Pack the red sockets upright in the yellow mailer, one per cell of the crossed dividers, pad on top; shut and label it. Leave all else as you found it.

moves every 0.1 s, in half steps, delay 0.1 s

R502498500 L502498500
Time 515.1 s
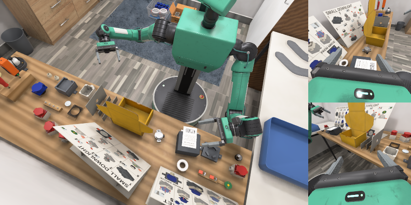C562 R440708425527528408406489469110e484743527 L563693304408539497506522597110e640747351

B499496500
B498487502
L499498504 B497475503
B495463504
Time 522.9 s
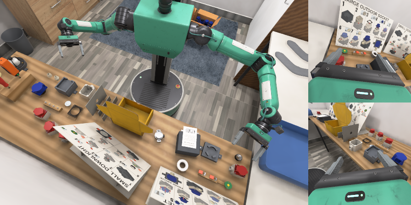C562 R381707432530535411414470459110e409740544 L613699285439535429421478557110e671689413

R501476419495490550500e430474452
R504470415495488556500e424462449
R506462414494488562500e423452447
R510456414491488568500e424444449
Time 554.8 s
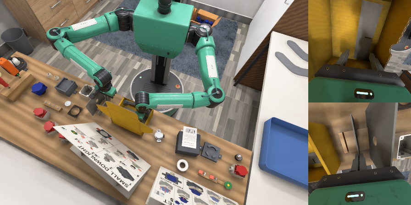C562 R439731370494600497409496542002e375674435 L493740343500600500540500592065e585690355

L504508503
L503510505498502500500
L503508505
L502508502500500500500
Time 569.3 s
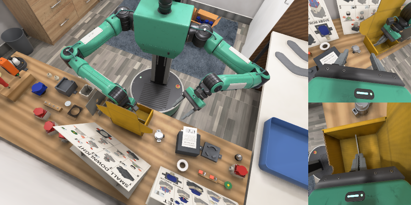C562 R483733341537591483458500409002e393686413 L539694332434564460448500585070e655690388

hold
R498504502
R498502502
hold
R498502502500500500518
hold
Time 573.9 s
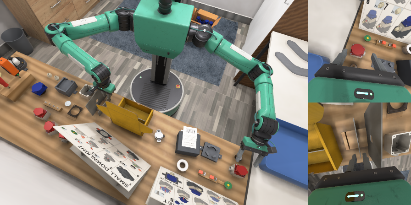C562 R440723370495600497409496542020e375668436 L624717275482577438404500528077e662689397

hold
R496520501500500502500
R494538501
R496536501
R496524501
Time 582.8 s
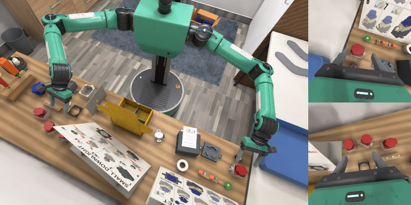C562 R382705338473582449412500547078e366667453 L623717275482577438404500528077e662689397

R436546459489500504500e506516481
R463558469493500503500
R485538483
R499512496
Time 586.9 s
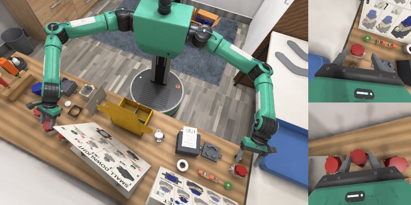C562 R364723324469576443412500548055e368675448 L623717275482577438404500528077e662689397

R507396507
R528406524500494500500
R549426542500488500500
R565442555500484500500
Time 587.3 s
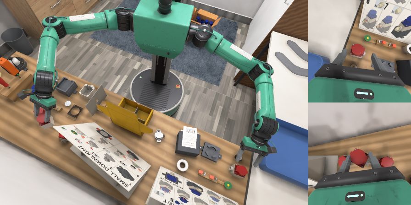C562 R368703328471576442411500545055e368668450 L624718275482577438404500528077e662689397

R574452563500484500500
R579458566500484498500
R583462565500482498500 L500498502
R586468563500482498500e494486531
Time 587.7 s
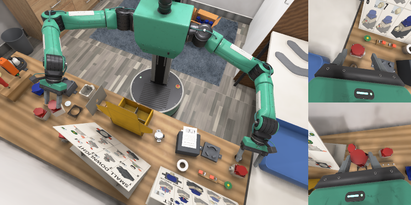C562 R384692341478576439406500534055e364665460 L624717275482577438404500528077e662689397

R586472561500482500500
R591474556500482500500
R596480553500482498500
R601486546500482498500
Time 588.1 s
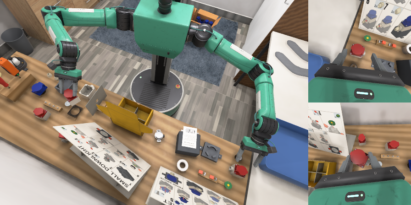C562 R404687354486576436402500521055e363663466 L624717275482577438404500528077e662689397

R605492538500480500500
R610496523500480500500e511484461
R610502511500482498500e518478446
R611508497500484498500e523480431
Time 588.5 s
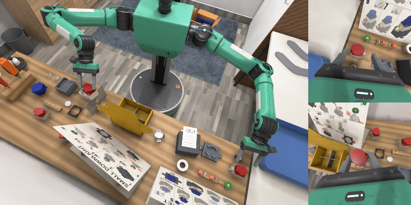C562 R427685361495576435400500507055e364661463 L623717275482577438404500528077e662689397

R609514484500484500500e530486418
R605518471500484500500e538488409
R599520462500486498500e544492409
R594520455498488500500e550496408
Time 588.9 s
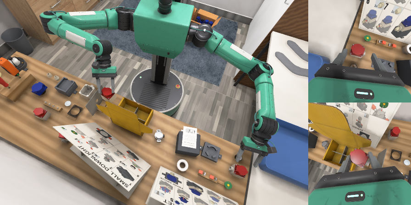C562 R450689356503576436400500495055e371657446 L624717275482577438404500528077e662689397

R589522448498490500500e554502410
R587522441500490500500e557506413
R583522438500490500500e562504418
R577524435498492500500
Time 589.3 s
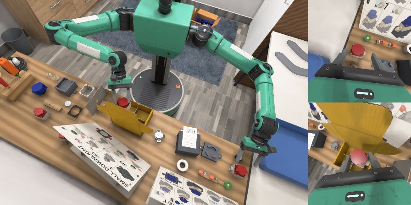C562 R470694344508577436401500487055e383657426 L624718275482577438404500528077e662689397

R573526437498492500500
R554536449498494500500
R535544468
R515530487498498498500
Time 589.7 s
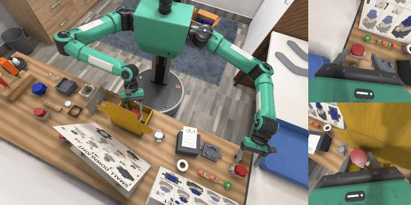C562 R485702331511577437402499482055e396659412 L624718275482577438404500528077e662689397

hold
hold
hold
R498524500
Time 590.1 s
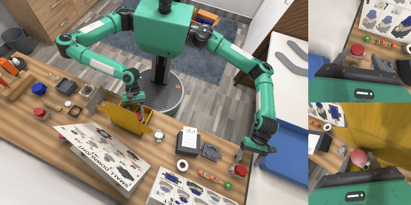C562 R486705330512576436402500482055e398662410 L624717275482577438404500528077e662689397

R498550498500502500500e508520491
R498562500
R500562502
R499560504
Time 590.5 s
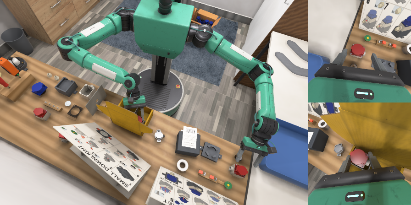C562 R486715329511576436402500483055e398666409 L624718275482577438404500528077e662689397

R497554504
R497542504
R499530504
R499514504
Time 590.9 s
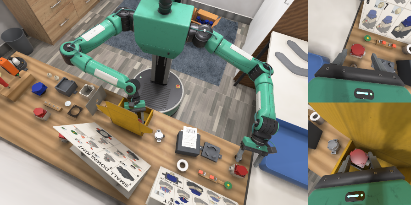C562 R486727329511576436402500483055e398674408 L624717275482577438404500528077e662689397

R500502502500500502510
R500502502502500500507
hold
hold
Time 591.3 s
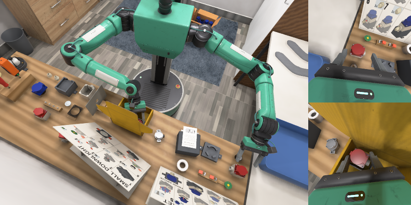C562 R486728329511577437402500483062e399675408 L624718275482577438404500528077e662689397

R497496504
hold
hold
hold
R500472502e500480500 L498518489500500500497
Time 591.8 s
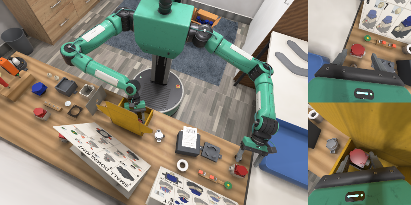C562 R486728329511577437402500483062e399675408 L624717275482577438404500528077e662689397

R497444504e497464504 L496538477
R485428515500502500500 L495542475
R470426531500504500500 L494538478498500498500
R448436549498508500500 L493526482
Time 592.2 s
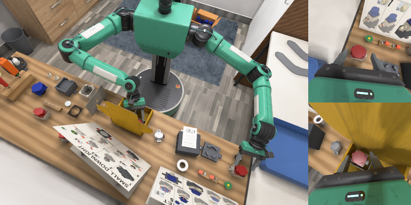C562 R485719331511577437401500483062e397669409 L623725271481577439404499528074e659691394

R429456562500510500503e444478557 L492522486498500500460
R417468562500512500500e441482566 L495512493500500500460
R414470557500512500500e444484571 L496502499500500500460
R409474550502512500500 L500502502500500500490
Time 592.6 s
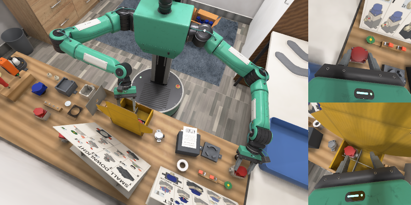C562 R471707342506576435400500490065e385663422 L622729267482576438404500528052e657693391

R405476541502512500504 L500502502500500500490
R400480534500512500500 L500502502500500500490
R399482530500512500500e456500583 L499496504
R397486525500512500500 L499466504
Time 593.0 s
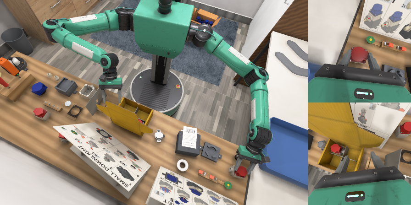C562 R450702351501576435400500499069e373663439 L622729267482576438404500528052e657694391

R394490521502512500504 L500430502
R393494516502512500500 L497402504
R392496512500512500500 L488394510
R393498508500512502500e482510562 L463416525
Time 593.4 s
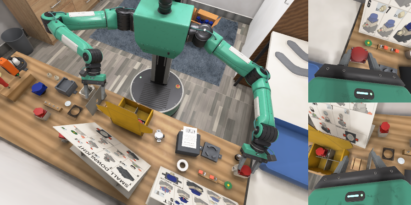C562 R427700355495577436400500508073e365665457 L622717267482576438404500528052e657690390

R393500504500512502504e485508556 L433446542500502500500
R396502503500510500500e489514549 L417468553
R394506502500510500500e492512543 L410478558
R394510500500510500500 L407486560
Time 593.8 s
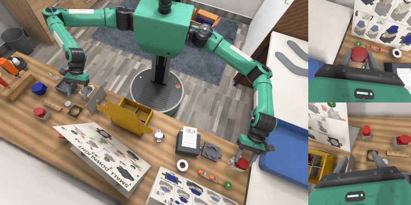C562 R404700356490577436401500516077e362667470 L609704275481576438404500529052e658687391

R396510499500510500500 L408488558502502500500
R397512497500510500500 L406490557
R397514497500510502500 L404490557e483498481
R397516497500510502500 L406490555500502500500
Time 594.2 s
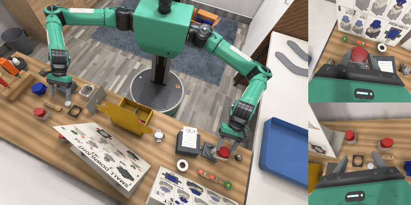C562 R381703355485577438403500523077e361670477 L589701287481577438404500529052e656687389

R397518497500508500500 L408490556
R399520495498508500500 L406494555
R406526492500508502500e501500494 L404494553500502502500
R431542489500506502500 L404494553
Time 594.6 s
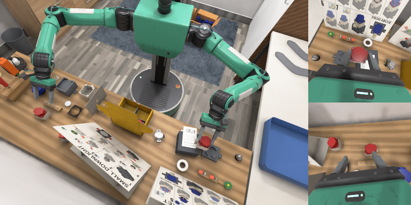C562 R358707353481577438404500529077e360672479 L568700299481576438405501530052e651688383

R460550484 L406496553500502500500
R485536491500502500500 L405498551
R498510498 L403498551e432500452
L405498551e425496453
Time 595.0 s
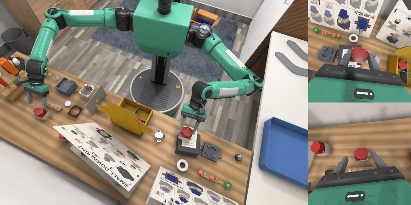C562 R347717350479577439405500532077e361673477 L546699310480576438405500531052e639689374

L405498549500502500500
L402500546
L400500544
L402502543500502502500
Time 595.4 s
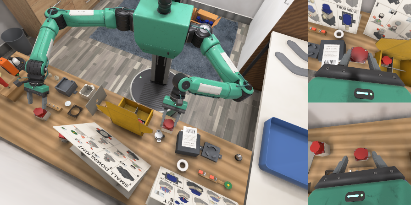C562 R347717350479577439405500533077e361673477 L524700320480576439405501532052e622689364

L402502543
L401502540
L399502538500502500500
L400502536
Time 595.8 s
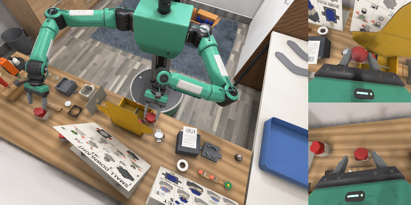C562 R347717350479577439405500533077e361673477 L502700328479576439405500532052e600690357

L400500532
L399502530500502502500
L401506528
L423520520
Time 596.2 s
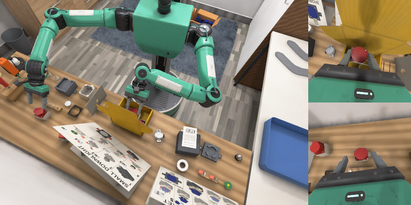C562 R347717350479577439405500533077e361673477 L479701335479577439406500534052e577689355

L449532513
L477524506
hold
hold
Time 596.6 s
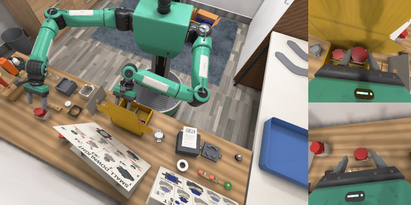C562 R347717350479577439405500533077e361673477 L466707338478576439406500534052e566690356

hold
L502498502
hold
L504498501
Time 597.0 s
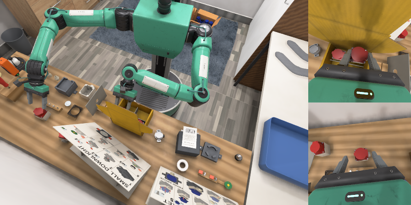C562 R347717350479577439405500533077e361673477 L466707338478576439406500534052e566690356

R504496501 L506496501
hold
hold
hold
L504524503500508500500
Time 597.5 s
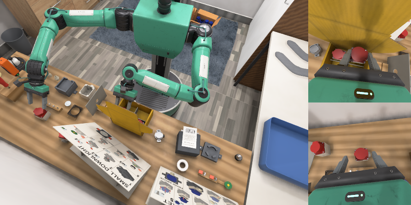C562 R347717350479577439405500533077e361673476 L466707338478576439406500534052e566690356

L504548503500514498500
L506560501500510500500
L504560501
L502558502500502500500e511526504
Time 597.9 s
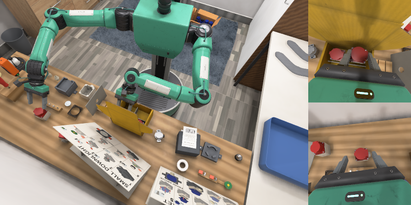C562 R347717350479577439405500533077e361673476 L467716338475577441408501540052e570695356

L502552502
L504538503
L504526503
L504512501
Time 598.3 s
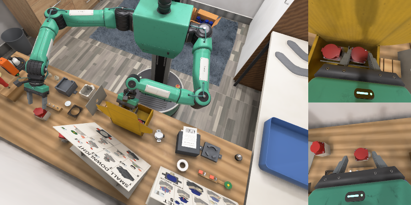C562 R347717350479577439405500533077e361673476 L467728338474577441409501541052e571701357

L502504500500500500510
L502504500502500500508
hold
hold
hold
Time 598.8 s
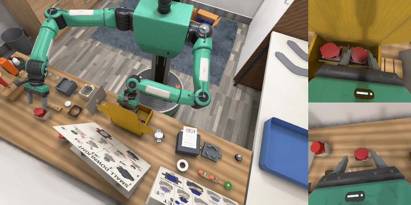C562 R347717350479577439405500533077e361673476 L467729338474576441409500541052e572701357

hold
hold
hold
hold
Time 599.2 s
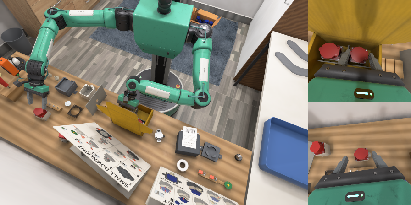C562 R347717350479577439405500533077e361673476 L467729338474577441409500541060e572702358

hold
R495524493500502500495 L502472500
R487550485 L504442501
R487552481 L514426501500506498500
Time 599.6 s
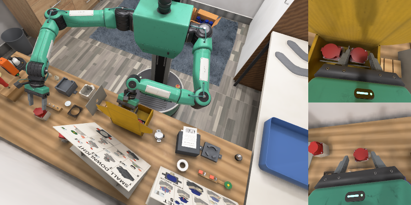C562 R346721348479577439406500533072e361673476 L467725338474577441409500541060e572701357

R491536482500502500460 L528428501501516496500
R500516488500500502460 L545442498501524494500
R503502496498500502460 L558460495503532493496
R502502500500500500490 L560470493504536491500
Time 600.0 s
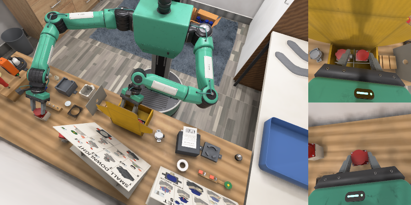C562 R344727345478576439406500534052e361675471 L474712338469578446415503553060e578693355

R502502502500500500490 L559472491504536491492
R502502502500500500490 L556472486504534491500
R502496502 L556472486503534493496
R502470502 L556474484503536493500
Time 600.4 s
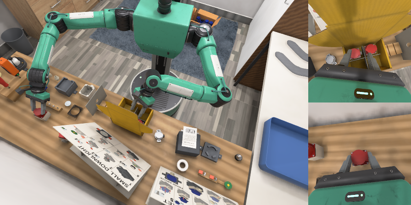C562 R344727345478576439406500534052e361676471 L486706335461582458433506574047e594689356

R502436500 L556474482504536491495
R504406501 L556474482502534490500
R509398504 L557474480502534490495
R533408508 L555474478504534491500
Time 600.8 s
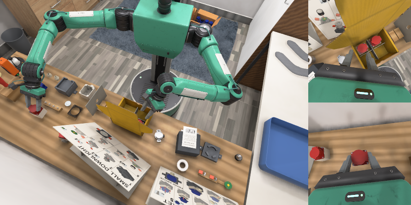C562 R344713345478576439406500534052e361673472 L498701331457586471456508589037e607686358

R559428511500502500500e501476504 L554474476503534493496
R578446517e501478504 L554476476503536493500
R592456520500502500500 L554476476504536491497
R596464520 L554476476504534491500
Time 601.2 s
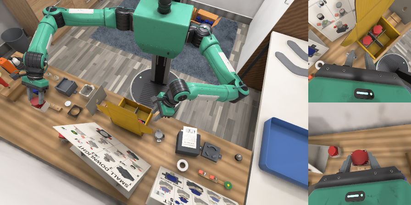C562 R358699348478576439406500535052e361668473 L510695326457589486482507598030e614683360

R598468519500502500500 L552476473502534490500
R601470517 L552476471502536490500
R601470517 L552476471504536491500
R601472517500502500500e508478471 L552476471504534491500
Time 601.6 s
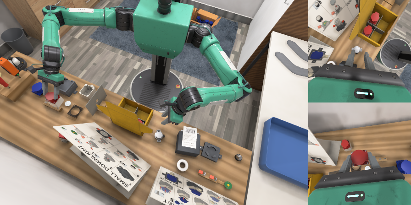C562 R379692352477576440407500536052e362666473 L521690320461592499510505599030e616680360

R603474515e509476465 L550476471502534490500
R603478515e509478461 L550476471502536490500e485468495
R603482515500500500500e513478454 L546476472502532490500e488456498
R601484513500502500500e516478448 L530484483501520494500e493468497
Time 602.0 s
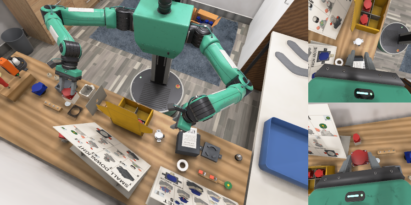C562 R401688356476576440407500537052e363662467 L532685313469594512536500593030e614675360

R601486513e521476441 Le494488497
R604490512500502500500e524474435
R604496508e530474428 L502498500
R603500505e537476424
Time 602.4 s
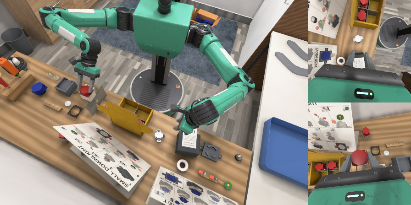C562 R423686359475576440408500538052e368656455 L534684312471595514542499591030e614670360

R603504503500502500500e544476419
R604510499e551476416
R600516497
R599524492500502500500
